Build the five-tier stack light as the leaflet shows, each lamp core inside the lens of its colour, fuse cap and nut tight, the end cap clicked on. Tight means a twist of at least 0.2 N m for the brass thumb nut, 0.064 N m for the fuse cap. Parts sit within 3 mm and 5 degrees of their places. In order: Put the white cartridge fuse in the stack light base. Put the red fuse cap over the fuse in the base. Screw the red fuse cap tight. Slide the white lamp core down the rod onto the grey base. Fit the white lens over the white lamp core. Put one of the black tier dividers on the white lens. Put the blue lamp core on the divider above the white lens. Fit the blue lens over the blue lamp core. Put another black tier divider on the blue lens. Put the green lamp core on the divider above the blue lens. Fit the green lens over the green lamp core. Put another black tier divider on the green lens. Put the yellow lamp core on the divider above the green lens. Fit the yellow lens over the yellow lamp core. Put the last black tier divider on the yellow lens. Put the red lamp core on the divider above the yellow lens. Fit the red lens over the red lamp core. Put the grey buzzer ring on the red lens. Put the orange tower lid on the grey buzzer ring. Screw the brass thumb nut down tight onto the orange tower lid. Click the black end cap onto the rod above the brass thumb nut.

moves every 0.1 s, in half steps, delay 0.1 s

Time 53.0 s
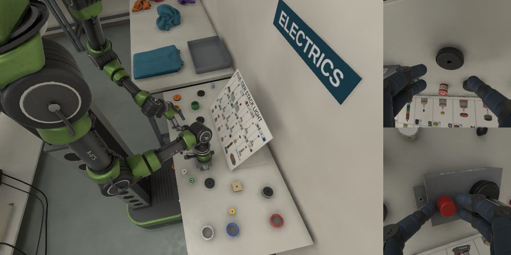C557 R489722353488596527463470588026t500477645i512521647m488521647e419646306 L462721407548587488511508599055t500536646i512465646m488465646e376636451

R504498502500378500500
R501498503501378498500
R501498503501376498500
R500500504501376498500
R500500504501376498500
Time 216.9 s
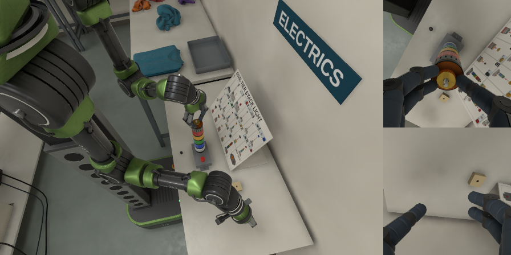C557 R526693289526594522447495584056t500463645i512537647m488536647e418646315 L486666370496600497576505565021t500520646i512482647m488481647e416646412

L497504501500512500500i500505500m500506500
L497504501500542500500t500499500i500501500m500501500
L499504502500578500500t500491497i500505498m500506497
L498504504500602500500t500482493i500511495m500512494
L499504502500612500500t500478490i500517492m500517492
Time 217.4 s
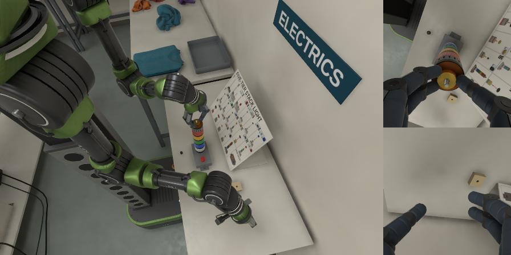C557 R525693289526594522447495584056t500463645i512537647m488536647e418646315 L486666370495600499592505539017t500519645i512485647m488484647e413647416

L499502502498616499500t500480491i500516493
L498500499498610499500t500481492m500517493
L497500501499578497500i500514494
L497500501499542497500
hold
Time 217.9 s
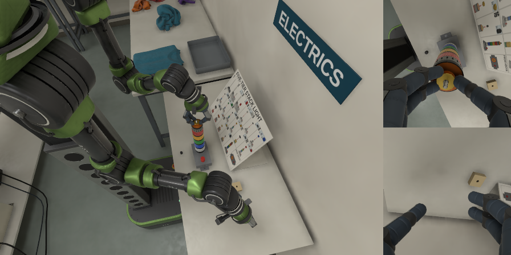C557 R526693289526594522447495584056t500463645i512537647m488536647e418646315 L486666370496600502595505469015t500517644i512487646m488484646e408647420

hold
hold
L497498501t500486495i500511496m500513495
L497498501500494500500t500495499i500504499m500505499
L497498501500460500500t500501500i500499500m500499500
L497498501500422500500t500502500i500498500m500498500
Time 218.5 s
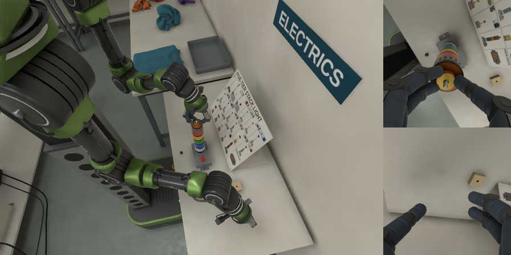C557 R525693289526594522447495584056t500463645i512537647m488536647e418646315 L486666370496600502595504468016t500518644i512486646m488484647e409647420

L496498500500396500500t500503500i500497500m500497500
L496498500500386500500i500497500m500497500
L496496500500382500500
L497496501501388498500
L498498499501422498500
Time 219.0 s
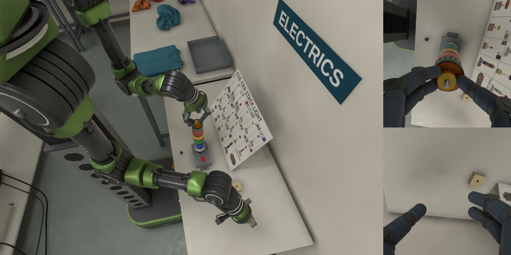C557 R526693289526594522447495584056t500463645i512537647m488536647e418646315 L485666370495600498590505544023t500521644i512483646m488480647e415646414

L498498499502460501500
L497498501502486501500i500499500
Li500497500m500499500
hold
Li500497500
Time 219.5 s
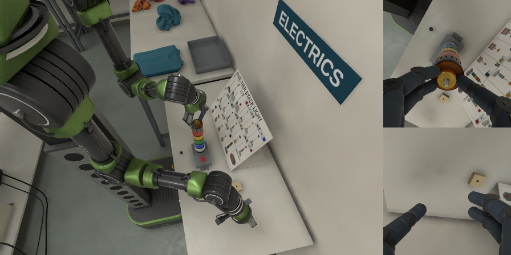C557 R525693289526594522447495584056t500463645i512537647m488536647e418646315 L486666370496600497575504566024t500521644i512481646m488479647e417646412

Lt500498501i500504501m500505500
L497500501498502499500i500504501
L497500501498504499500t500497501i500504500m500505500
L497500501498506499500t500501501i500506500m500506500
L497502501500506500500t500502500i500506500m500501500
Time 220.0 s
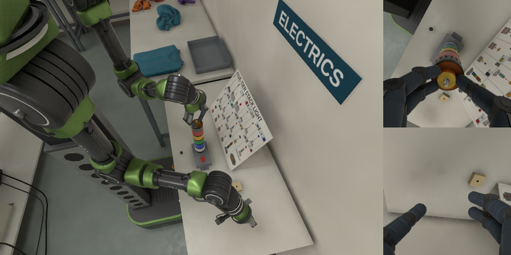C557 R525693289526594522447495584056t500463645i512537647m488536647e418646315 L486666370497600497576505564020t500520646i512483647m488483647e416646413

L497502501500506500500i500502500
L499504502500526500500t500490496i500505497m500507497
L498504504500560500500t500481493i500510495m500513495
L498504504500592500500t500476490i500516493m500518493
L498502504500608500500i500516493m500518493
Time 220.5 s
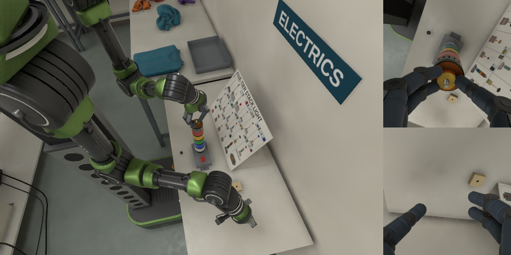C557 R526693289526594522447495584056t500463645i512537647m488536647e418646315 L486666370495600498592505539016t500518644i512485646m488484646e413647415

L497502501500614500500t500480492
L498500499498616499500m500519492
L498500499498596499500i500514494
L497500501498560499500
L497500501
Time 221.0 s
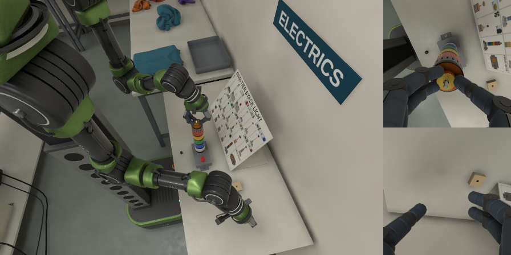C557 R526693289526594522447495584056t500463645i512537647m488536647e418646315 L486666370495600502595505469015t500517644i512487646m488484647e409647420

hold
hold
hold
Lt500490496i500507497m500510496
L497498501500494500500t500501500i500501500m500501500
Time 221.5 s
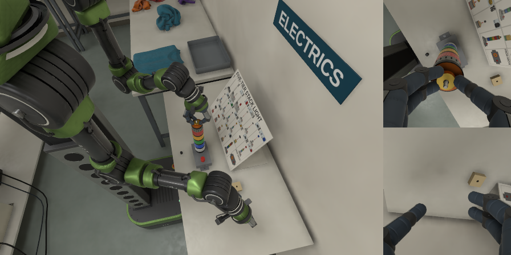C557 R526693289526594522447495584056t500463645i512537647m488536647e418646315 L486666370495600502594505465015t500517644i512487646m488484647e408647420

L497498501500460500500t500502500i500499500m500499500
L497498503500424500500t500503500i500498500m500497500
L496498500500396500500t500503500i500496500m500496500
L496496500501386498500
L496496500501382498500t500502500i500497500
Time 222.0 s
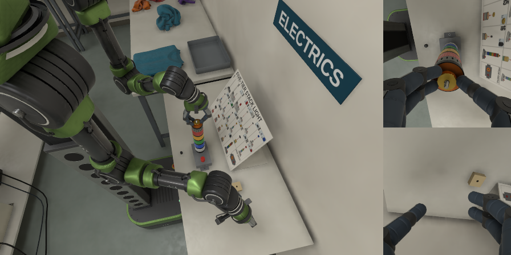C557 R525693289526594522447495584056t500463645i512537647m488536647e418646315 L486666370494600499599506510022t500522644i512484646m488480647e410647418

L498496499501388498500
L498498499500422500500t500500501i500496500m500498499
L500498500502460501500t500500501
L497498501502486501500t500500501
Lt500501500i500498500m500499500
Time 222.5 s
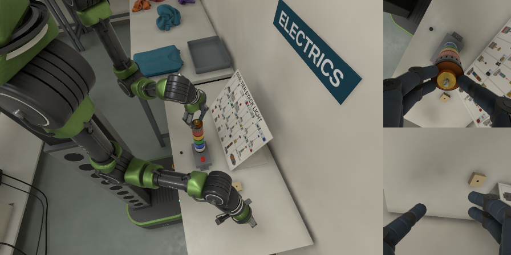C557 R526693289526594522447495584056t500463645i512537647m488536647e418646315 L486666370496600497575505565027t500523645i512479646m488478646e417646412

hold
hold
L499500502500502500500t500496500i500504500m500504500
L499500502500504500500
Lm500504500
L497502503500506500500t500496500i500504500m500504500
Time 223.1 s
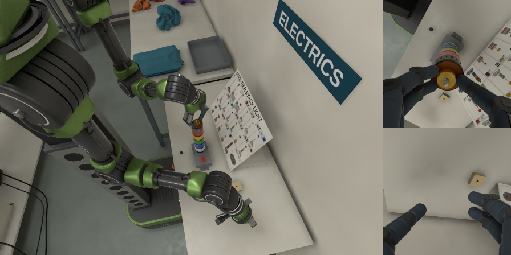C557 R525693289526594522447495584056t500463645i512537647m488536647e418646315 L486666370496600497576505565023t500520645i512481646m488480646e417646412

L497502503500506500500t500501500i500504500m500504500
L497504501500512500500t500501500m500504500
L497504501500542500500i500504500m500499500
L497504503498578499500t500495499i500502499m500503499
L498502504498602499500t500487496i500508497m500509497
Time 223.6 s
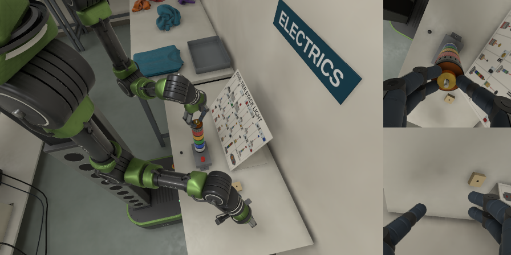C557 R525693289526594522447495584056t500463645i512537647m488536647e418646315 L486666370495600498589505546019t500520645i512485647m488482647e414646415

L499502502498612499500t500479491i500513494m500516494
L500502500498616499500t500479491i500514494m500518493
L499502497498610499500i500511495
L498500495498578499500i500506498m500520492
L495500491498542499500i500501500m500522491
